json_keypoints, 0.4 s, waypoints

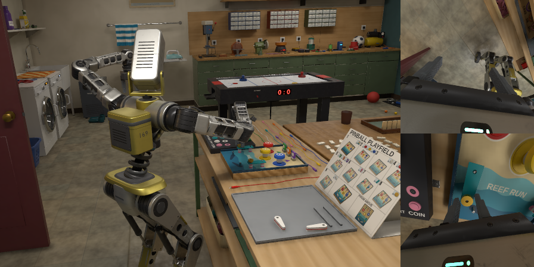R 545 -141 90, 0 0 -100, -23 -97 0, 34. L 294 448 359, 0 0 -100, 0 -100 0, 110. Base. Camera -912 -1145 748, 71 63 -32, 65 -75 -3
{"right": {"points": [544.9, -140.8, 209.5, 551.3, -114.3, 89.6, 538.6, -167.0, 89.5]}, "left": {"points": [293.6, 447.9, 479.1, 293.6, 382.9, 359.0, 293.6, 512.9, 359.1]}, "base": [0.0, 0.0, 0.000]}

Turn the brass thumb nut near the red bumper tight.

{"right": {"points": [545.4, -140.4, 209.8, 528.7, -118.9, 89.8, 561.8, -161.8, 89.7]}, "left": {"points": [293.7, 447.9, 479.1, 293.6, 383.0, 359.1, 293.6, 513.0, 359.1]}}
